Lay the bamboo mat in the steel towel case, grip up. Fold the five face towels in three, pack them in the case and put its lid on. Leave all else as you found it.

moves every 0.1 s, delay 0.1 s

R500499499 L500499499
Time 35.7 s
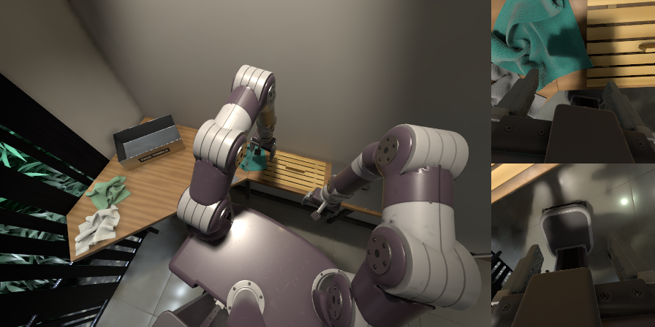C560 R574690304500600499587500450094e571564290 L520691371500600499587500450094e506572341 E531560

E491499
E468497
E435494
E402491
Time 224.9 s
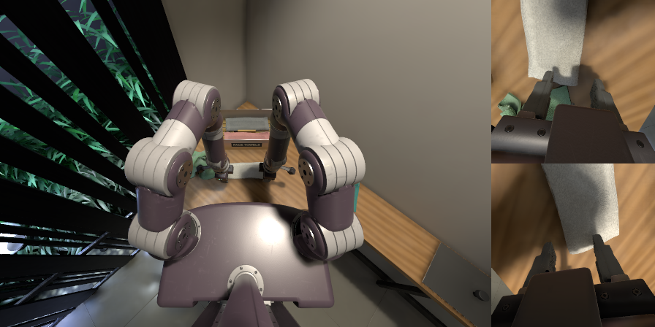C563 R527705336496599514505486599055e530578326 L478705335504599514495514401055e475578324 E500563

R500500499 L500500500
R500504499 L500504501
R500508499501500500497 L500508502500500500497
R500512499 L500512502
R500514499500500500500 L501514502
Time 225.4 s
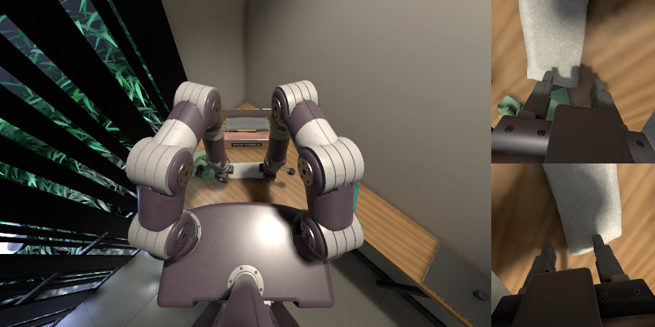C563 R527706336496599514505486599053e530580327 L478707335504599514495514401052e475580325 E500563

R500514499 L500514500
R500512499 L500512499
R500510499 L500510499
R500508499 L500508499
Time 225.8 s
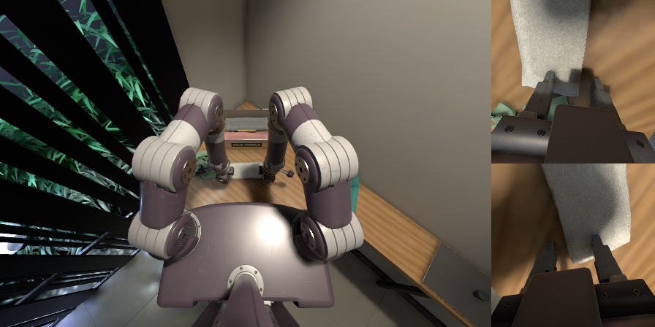C563 R527712336496599514505487599052e529586329 L478712336504599514495514401052e476586327 E500563

R500505499 L500505500
R500503499 L500503499
hold
hold
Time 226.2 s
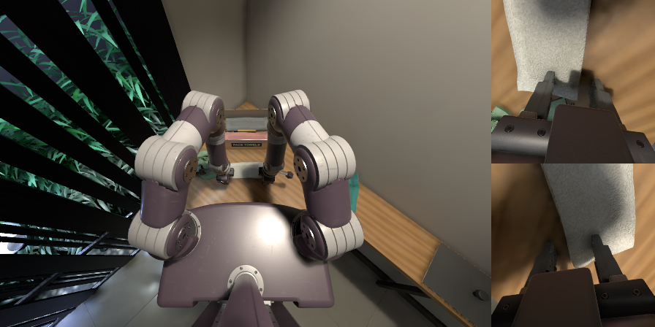C563 R527715337496599514505486599052e529588330 L478715336504599514495515401051e476588328 E500563

R500501499500500500474 L500501499500500500474
R500500499500500500460 L500500499500500500460
R500500498500500500465 L500499499500500499460
R500500497 L500500498499500500491
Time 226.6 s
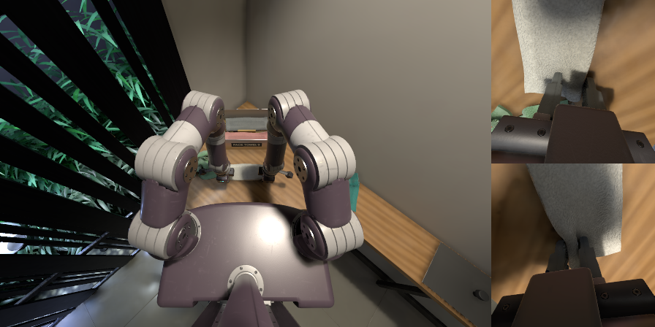C563 R527714337496599515505485599015e529588330 L478714337504599515495515401018e476588328 E500563

L500502499499500500494
L500501499499500500493
L499501498499500500494
L499501498500500500494
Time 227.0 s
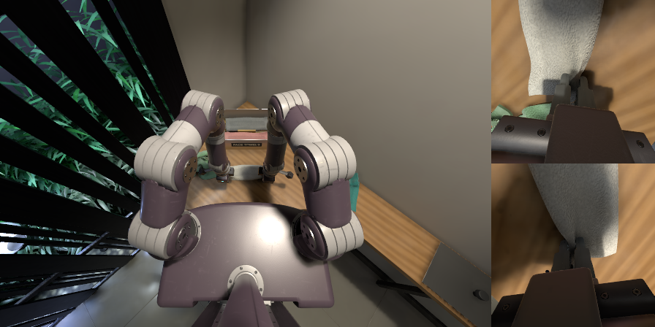C563 R527714337496599515505485599010e528587330 L478714337504599515495515401012e476587328 E500563

L500502499500500500494
hold
R500502499499500500500
hold
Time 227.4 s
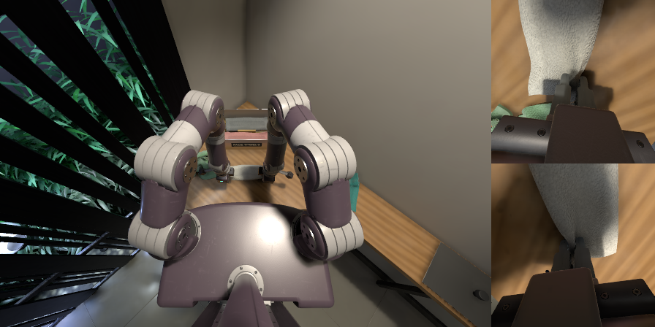C563 R527714337496599515505485599010e528587330 L478714337504599515496515401012e476587328 E500563

hold
R500498499 L499498499
R500493499 L499493499
R500487499 L500487500499500500500
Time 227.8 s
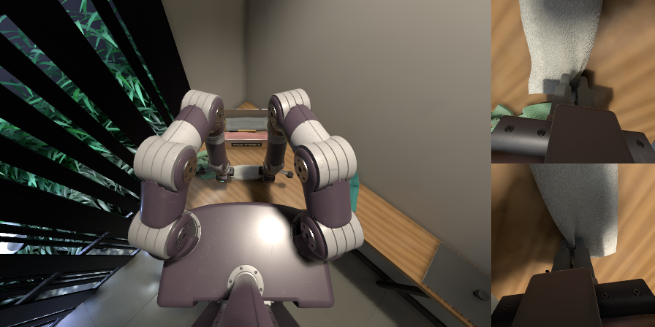C563 R527713337496599514505486599008e529587329 L478713336504599515495515401011e476587328 E500563

R500482500 L500482501
R500478501499500500500 L500478502
R500477503 L500476503
R500474506500499500500 L501474506500499500500
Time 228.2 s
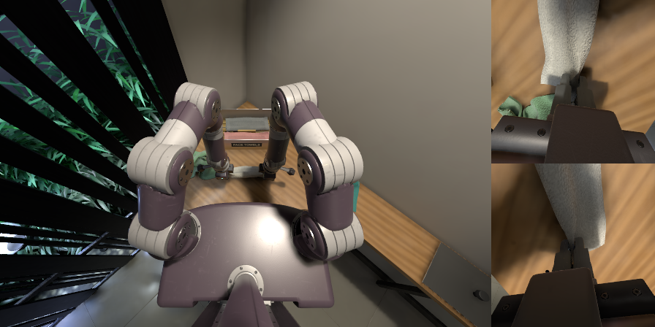C563 R527706337496599513505487599008e530580327 L478706337504599514496514401011e475580325 E500563

R500472509501498499500 L501472509500498500500
R501469512502498499500 L500470512501498500500
R500468516502497500500 L500468514501497500500
R500468520501497500500 L500468517501497500500
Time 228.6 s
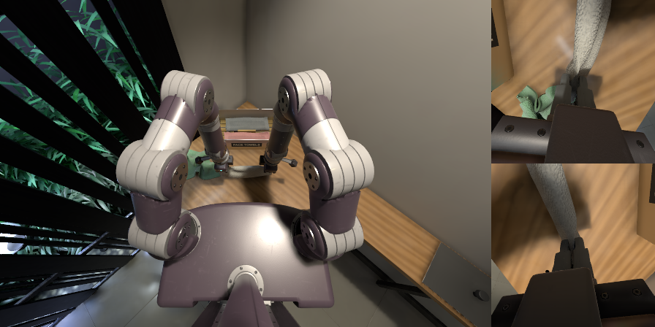C563 R527694341496599515503485599008e532569323 L478694342504599515498515401011e473570321 E500563

R500469523501498500500 L500469520501498499500e492479487
R501471525502498500500 L500472522502498499500e492483489
R502474527503498500500 L500475524503498499500e494487492
R502476531504499500500 L501476530504499500500e495490497
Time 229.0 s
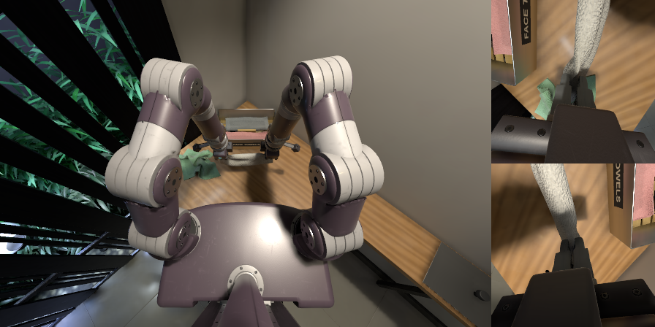C563 R526681351495598517499483599008e535560318 L478681350505598517502517402011e470560316 E500563

R502478535506500500500 L501478534505500500500e496494499
R502480539506500500500 L501479539506500499500e496497502
R501482541506500500500 L501482541506500499500e497502506
R501486541506500500500 L501486541506500499500e498505509
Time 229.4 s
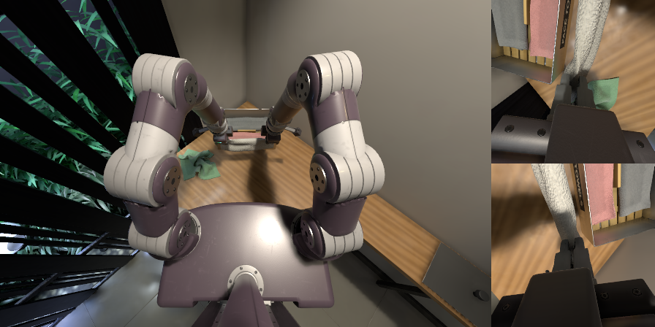C563 R527673367495597523499476597008e538557318 L478673366505597524502524403011e468558315 E500563

R501490540507500501500 L501490541507500499500e498508511
R501494539507500501500 L501494539507500499500e499511513
R501497537507500500500 L501497537506500500500e500514514
R501498536507500500500 L500499536506499500500e500515514
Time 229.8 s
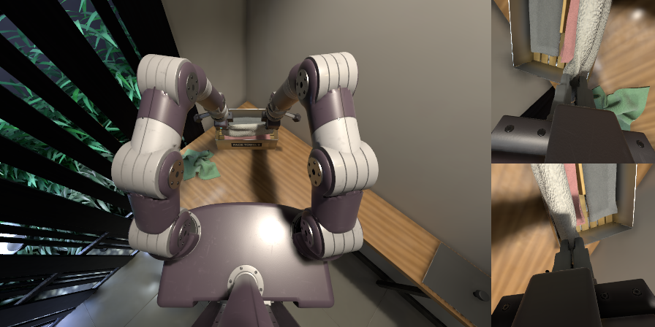C563 R527669384494595531499468595008e539560322 L478669383506595532503532405011e467560319 E500563

R501500536507500501500 L500500536507499499500e500517514
R500500536507501501500e502511509 L500500535507500499500e499518514
R500501535507501501500e500517515 L500501535507500500500
R500502535507500500500 L500502535507500500500
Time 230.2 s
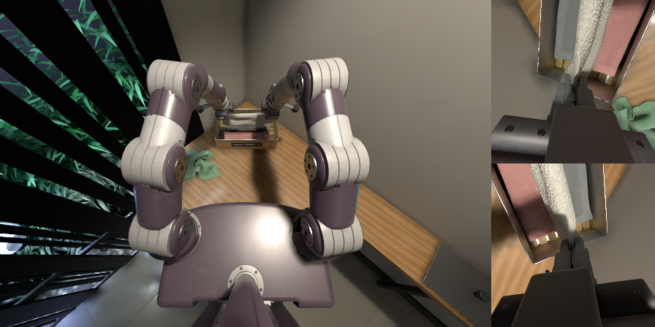C563 R526669399493592540500460592008e539566327 L478669398507591540504540408011e467567325 E500563

R500504533507500500500 L500504533507500499500
R500504527506500500500 L500505527505500499500
R499503519504500501500 L499503519504500500500
R499502509 L499501509
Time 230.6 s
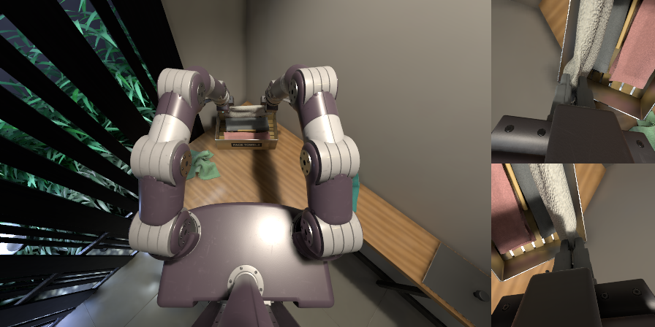C564 R526672412493588546500453588007e539574332 L478672411507588547504546411011e466575330 E500563

R500500501
hold
hold
hold
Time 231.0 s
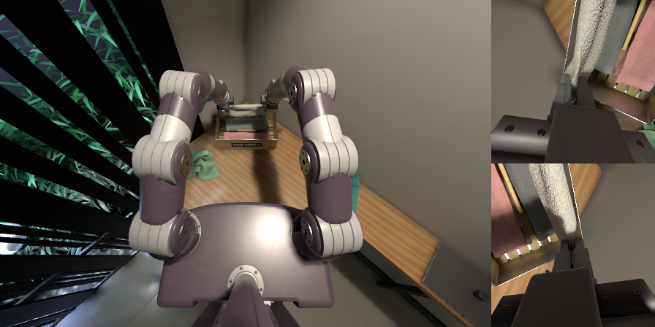C563 R526672414492588547500453588007e539576333 L477672413507587548504548412011e466577331 E500563

hold
R500499499501500500500
hold
hold
R500504499 L500505499
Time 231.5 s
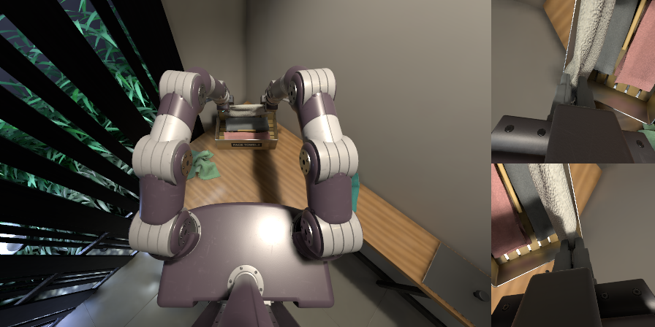C563 R526672414492587548500452588007e539576333 L477672413507588548504548412011e466577331 E500563

R500510500 L500511499
R500516501501500500500 L500517501501500500500
R500520502 L500519502
R500520503502500500500 L500519503502500500500
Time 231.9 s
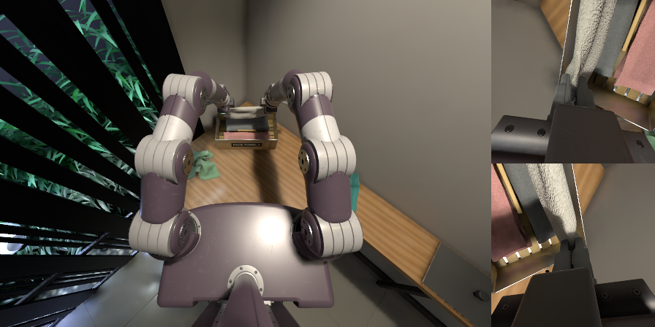C563 R526677414492587548500452588007e539579335 L477678413507587548504548412011e466580332 E500563

R500517505 L500517504
R500514507 L500514507
R500511511502501500500 L499511511501500500500
R501510513 L499510513
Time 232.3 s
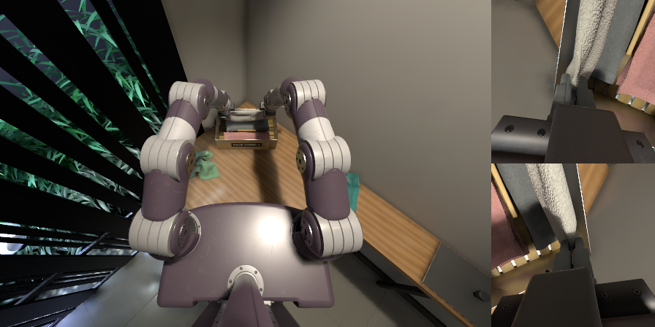C563 R526685417492587549500451587007e539586337 L477685416507587549504549413011e467587335 E500563

R500509513502500500500 L500510513502500500500
R500510510 L500510510
R500511505 L500511505
R500512502 L500512502
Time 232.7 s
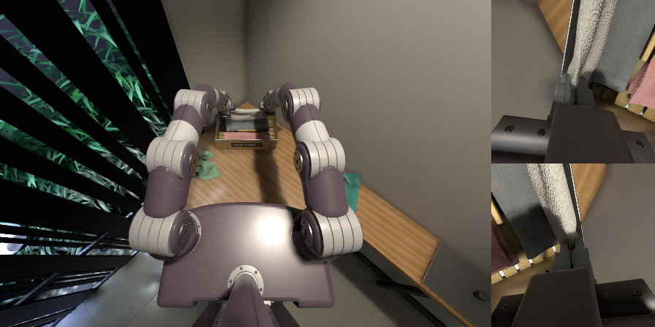C564 R526690422492586550500449586007e539594339 L477690421507586551504551414011e466595337 E500563

R500513500 L500513500
R500512496499500500500 L500512496499500500500
R500510492498500500500 L500511491498500500500
R500509487497500500500 L500509487497500500500
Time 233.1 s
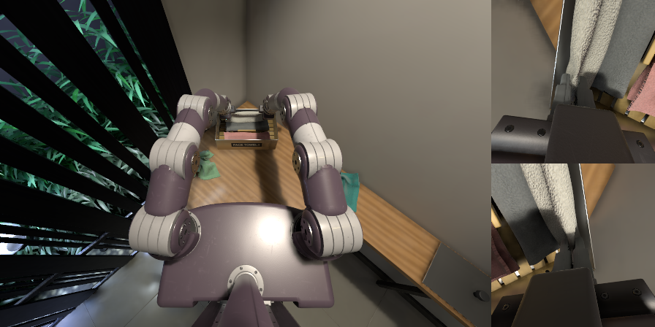C564 R526695422492586550500450587007e539600340 L477695421507586550504550413011e467600338 E500563

R500509484497500500500 L500509484497500500500
R500510485497500499500 L500509485496500500500
R500510487497500499500 L500510486496500501500
R500510488497500500500 L500510488497500501500
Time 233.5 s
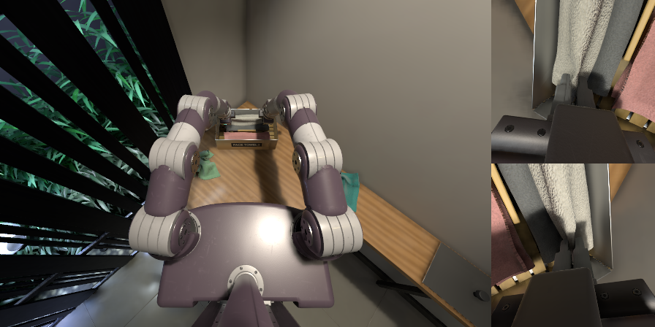C563 R526699417493589546500454589007e538600340 L477700415507589546504546411011e467600338 E500563

R500510488497500500500 L500510488497500500500
R500509490497500500500 L500508490497500500500
R500506492 L500506492
R500502495499500500500 L500503495
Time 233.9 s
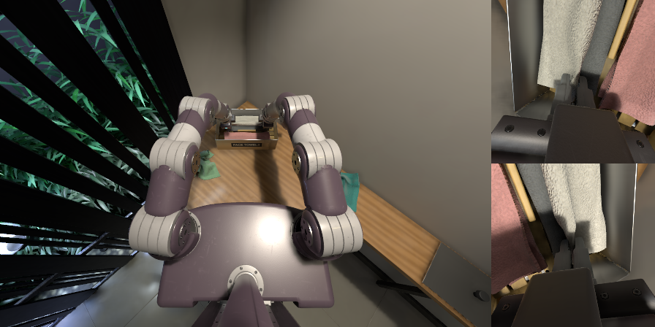C563 R526704413493590542499458591007e538601340 L477704411506590542504542409011e467602338 E500563

hold
R500499499
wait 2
R500499497 L500500497
R500500494 L500500495
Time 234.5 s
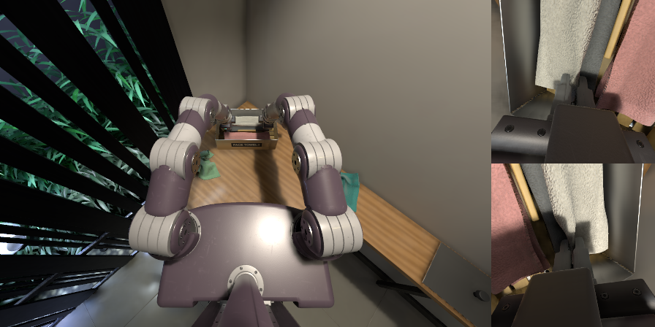C563 R526704412493591542499458591007e538601340 L478704411506591542504542409011e467602338 E500563

L500499495
hold
hold
hold
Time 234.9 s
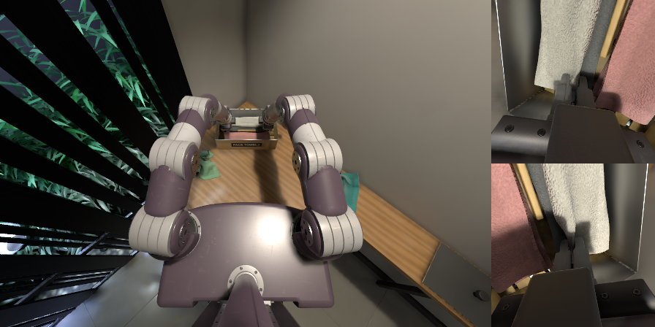C563 R526705411493591542499458591007e538600340 L478705409506591542504542409011e467601338 E500563

hold
R500499498500500500521 L500500499500500500517
hold
R500499499
hold
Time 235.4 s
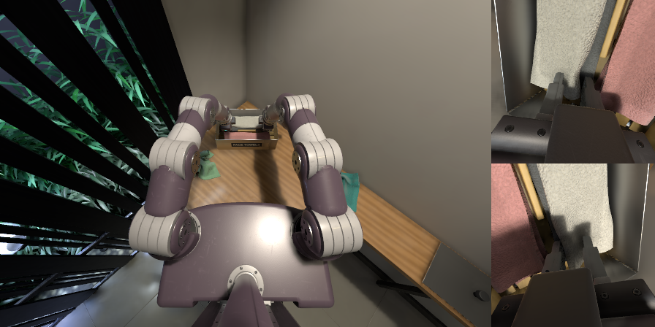C563 R526705411493591542499458591028e538600340 L478705409506591542504542409028e467601338 E500563

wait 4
R500497497 L499497497
R500494494 L499494494
R500490491 L500490491
R500486488 L501486489
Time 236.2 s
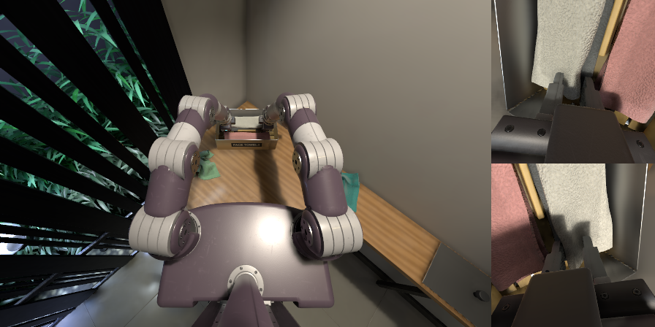C564 R526704410493591542499458591028e538599339 L477704408506591542504542409028e467600337 E500563

R500483486498500500500 L500482487498500500500
R499480486496500500500 L500479486496500500500
R499476486494500499500 L500476485494500501500
R500473485492500499503 L500473485493500501504
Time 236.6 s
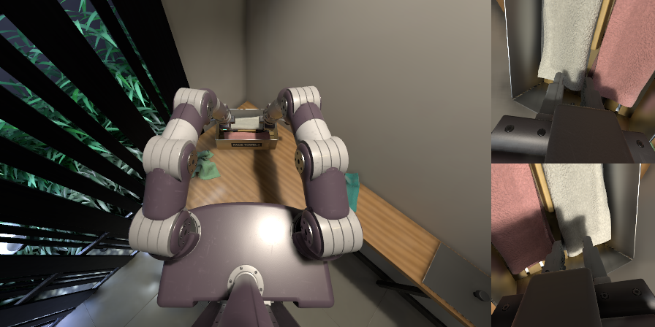C563 R526697405493591540500460592028e538591338 L477697404506591540504540408028e467591335 E500563

R500472482491500499500 L500472482491500502500
R500474478489500498512 L500474478489500502512
R501477472487500498500 L499477472487500502500
R501480468486500498505 L498480469486501502505
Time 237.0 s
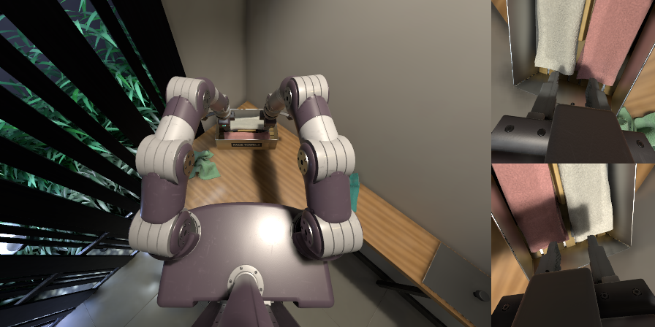C563 R526686398495596528499472596041e538580334 L478687397504596529503529404041e468581332 E500563

R501485471488500498500 L499484471487501502500
R501489477490500498500 L499489476490500502500
R501494486494500499500 L500494486
R501498494
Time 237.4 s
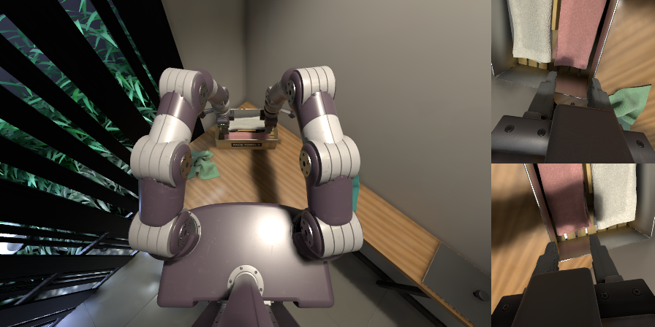C563 R527680387498599512498487599046e538573331 L477680386502599512502512401046e468574329 E500563

L500499499499500500500
hold
hold
R493499493499499500500 L493500492
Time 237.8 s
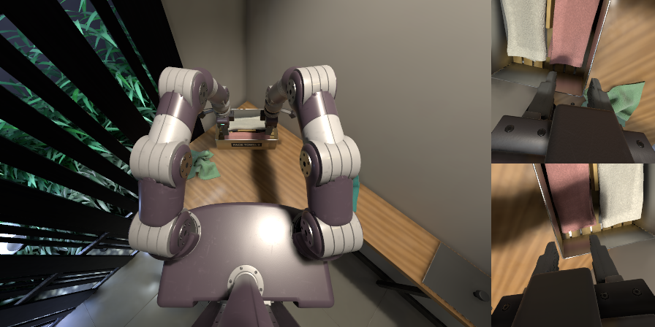C563 R527680386498599510498490599046e538573331 L477680384502599510502510401046e468573329 E500563

R484499486499498500500 L486500484499500500500
R474500479498497500500 L478500476498500500500
R467500474497496499500 L472500471497500501500
R464501472497496499500 L469502468497500501500
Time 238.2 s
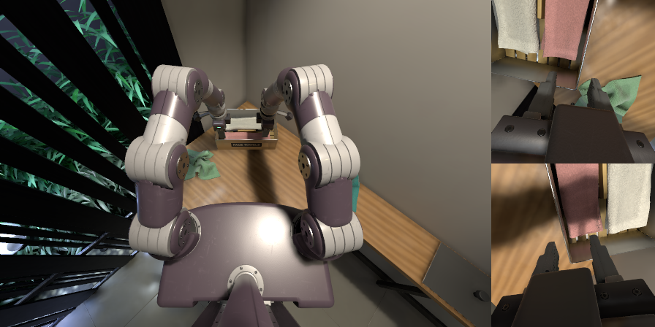C563 R521680381498600509496491600046e534571329 L472680379502600509502509400046e465570327 E500563

R465503471497496499500 L469503468497500501500
R466504472497496500500 L470504470496500501500
R466504473497496500500 L471504471496500501500
R466505474497496500500 L472504472497500501500
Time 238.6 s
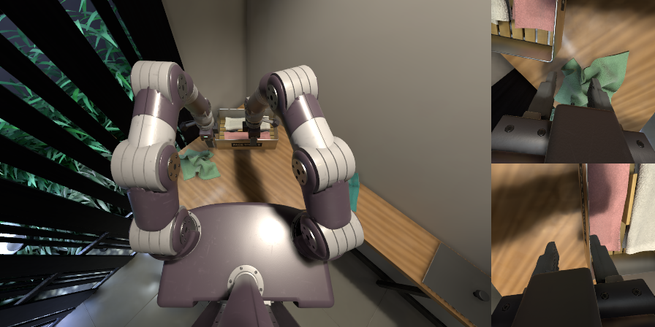C563 R508681369500600505490495599046e525570325 L460681366501600505502505400046e458566324 E500563

R466505474496496500500 L472505473497500501500
R466506474497496500500 L473506474
R466508475499495500500 L473507475498500501500
R467511476500495501500 L474509476
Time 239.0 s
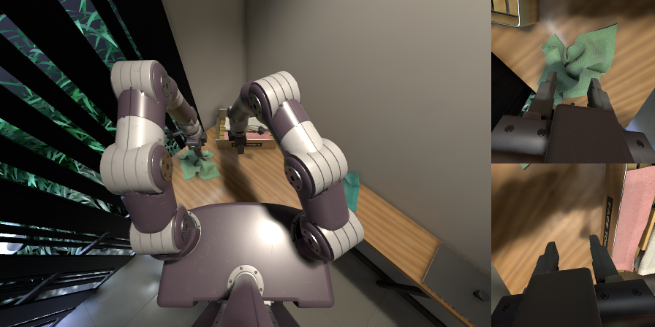C563 R493683359501600500484500599046e516571321 L449684355501600501502501400046e451564322 E500563

R467513476500495501500 L475511477
R468515477499495501500 L476513478
R468518477500495501500 L476515478
R468520478500495501500 L476517479
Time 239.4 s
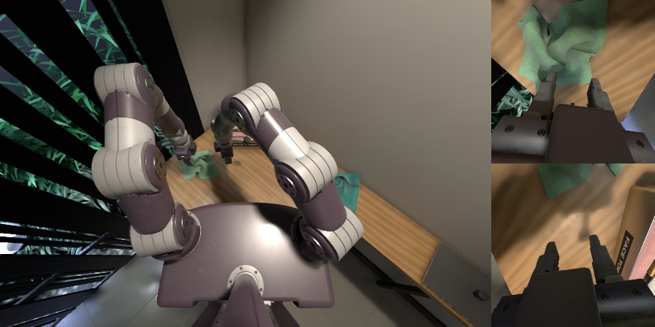C563 R480689349501600500477500597046e506575317 L438689345501600500502500400046e443566320 E500563

R469521479500495501500 L477517480
R475518482500496501500 L482514484
R483513487500497501500 L488510489
R492506493 L494505494
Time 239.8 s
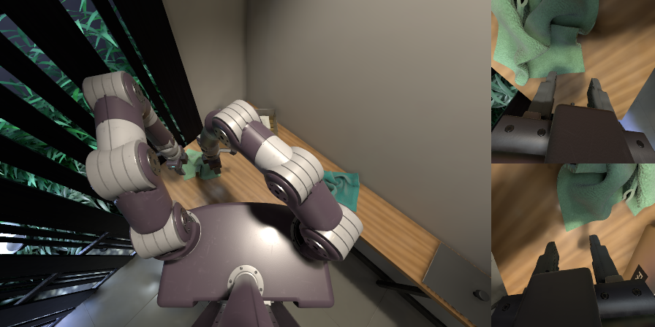C563 R468698340501600500470500596046e497583313 L429696337501600500502500400046e435571320 E500563

hold
hold
R501499499500500500500
hold
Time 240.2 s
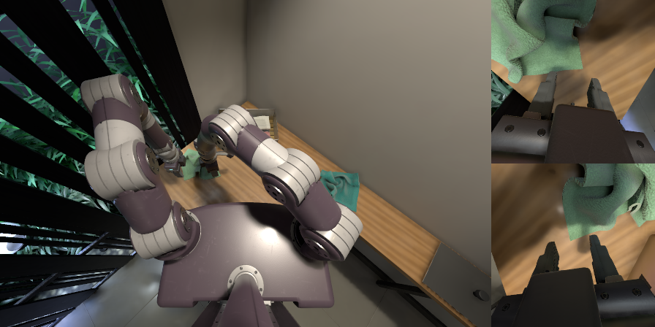C563 R465700338500600500469500595046e496585312 L427697336500600500502500400046e434572320 E500563

hold
hold
hold
L502498499
R502499499
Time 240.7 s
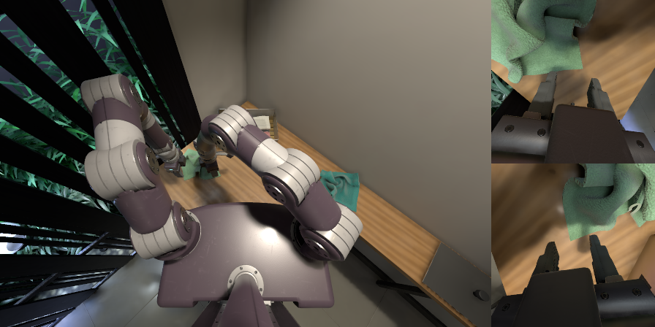C563 R465700338500600500469500595046e496585312 L427697336500600500502500400046e434572320 E500563

hold
hold
hold
R501502499 L502504498500497500500
R501507499500499500500 L504509497500494500500
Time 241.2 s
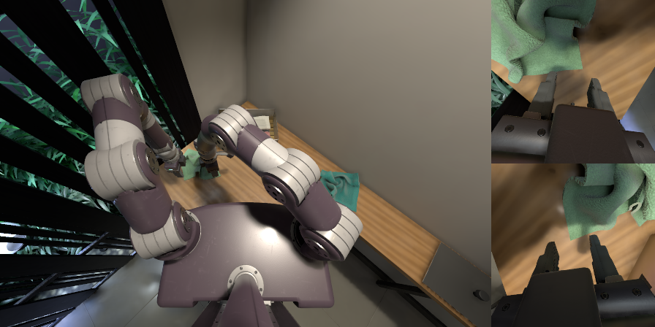C563 R465700338500600500469500595046e496585312 L427697336500600500502500400046e434572320 E500563

R500511498500498500500 L505515497500490500500
R500514498500498500500 L505518497501487500500
R500515497500498500500 L505519496501485500500
R501514497501498500500 L505517497501485500500
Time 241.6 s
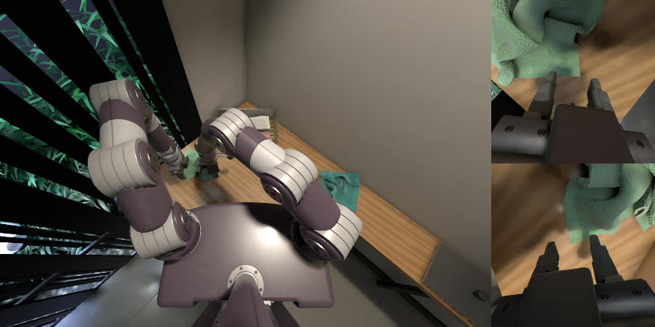C563 R465704338501600500467501594046e495589313 L429703335500600500516500401046e434577323 E500563

R501513498501498501500 L503515498500488500500
R501512499500498501500 L502513498500491500500
R501511499 L501511499500495500500
R501510499 L501510499
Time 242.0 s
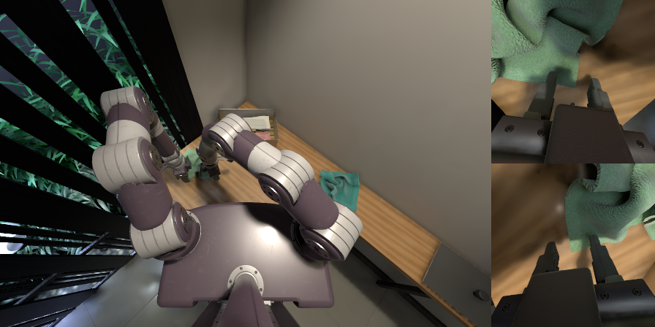C563 R465710338500600500464500593046e494594313 L430710334500600500533500406046e434583325 E500563

R501509499 L501509499
R501508499 L501508499
R501506499 L501505500
R501504499 L500503499
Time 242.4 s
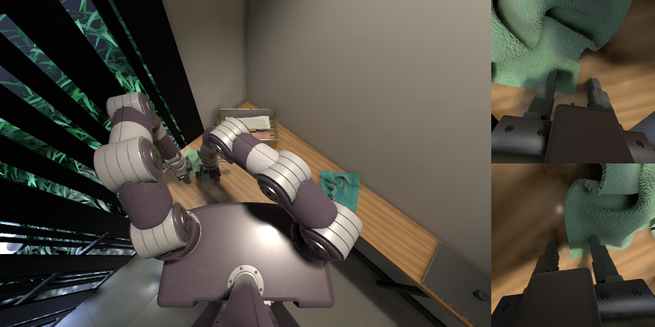C563 R465714337500600500464500593046e493597314 L430715334500600500535500406046e434588325 E500563

L500502499500500501503
L501501499500500500503
hold
hold
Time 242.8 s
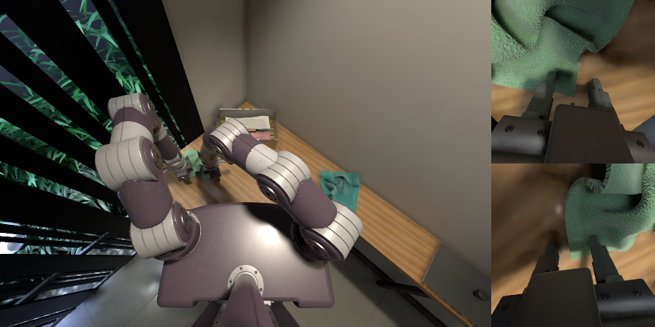C563 R465715338500600500464500593046e493598314 L430715335500600500535500406048e433588326 E500563

hold
hold
R500500499500500500478 L501501499500500500475
R500500499500500500460 L501500499500500500460
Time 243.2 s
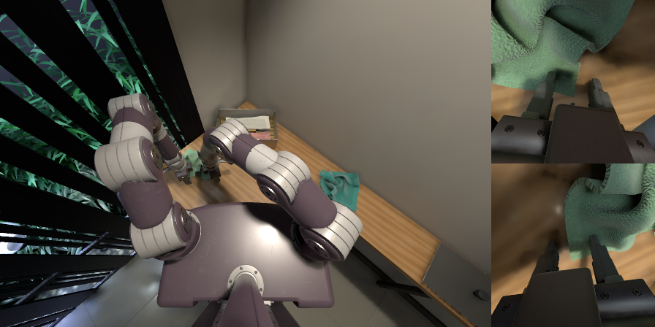C563 R465715338500600500464500593046e493598314 L430715335500600501535501406034e433588326 E500563

R501499499500500500460 L501499498499500500490
R502499498500500499494 L501500498499500500495
hold
hold
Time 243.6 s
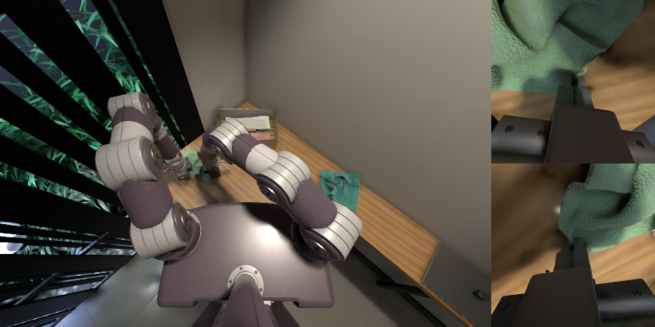C563 R465715338500600501464500593005e493598314 L430715335500600500535500406003e433588326 E500563

hold
R501500499499500500490
hold
hold
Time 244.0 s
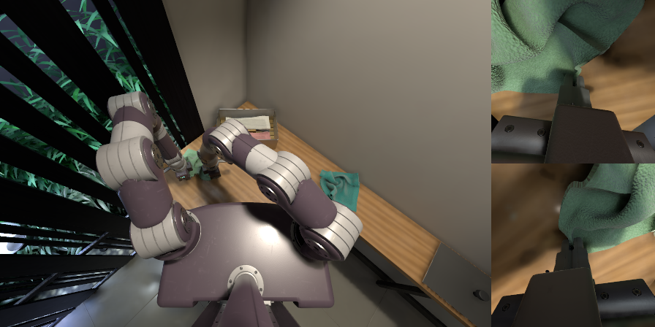C563 R465715338501600500464500593005e493598314 L430715335500600500535500406003e433588327 E500563

R502494499500501501500 L500494497500501500500
R503488498500502501500 L499488497500503500500
R505480497500504500500 L499480497500504500500
R507474496500505499500 L499474497500504500500
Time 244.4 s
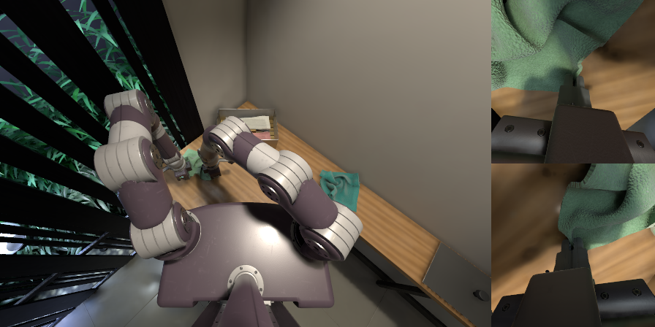C563 R466712337500600500466500594005e494596313 L429712334500600500532500405003e433586325 E500563

R508470496500505500500 L499470497500505500500
R509468495500505500500 L500469498499505500500
R511466495500505500500 L502467498499506500500
R513464494500506499500 L504464497499506500500
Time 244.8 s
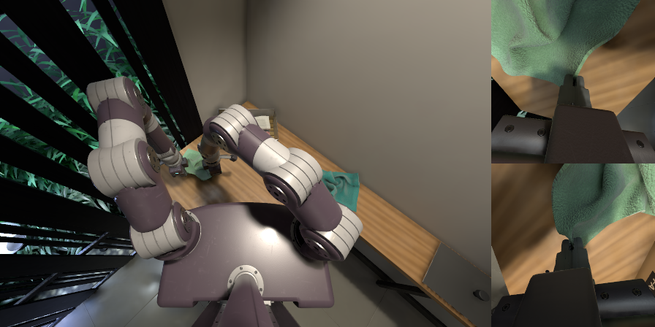C563 R469700336500600500473499596005e496584312 L429700334500600500526500403003e433575322 E500563

R516462494499506499500 L507462496500506500500
R517461493499506500500 L509460494500505500500
R519460493500506500500e510480495 L512460493500505500500e516470470
R520461492500506499500e519466489 L513461493499506500500
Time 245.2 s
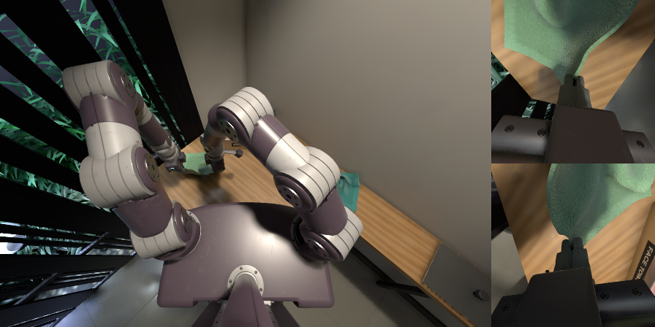C563 R475684334500600500481500598005e503570308 L431684332500600501518501402003e438561315 E500563

R522462491500505500500e520467487 L514463493499506500500
R523463492500505500500 L515464493500505500500e515475474
R525466491499505499500 L519466492500504500500
R527466491499504499500 L522466491499504499500
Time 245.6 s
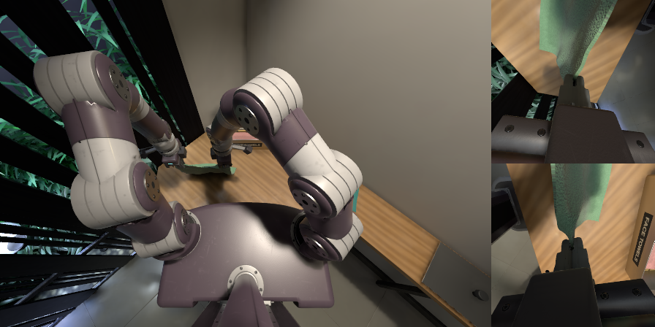C563 R484669331500600500488500599005e511556303 L437669330499600501511501401003e445549303 E500563

R530466491500504500500 L526466490499503499500
R532468490500504500500 L529468490500503499500
R533471489500504499500 L531471490500503500500
R534474489499504499500 L532474490500503500500
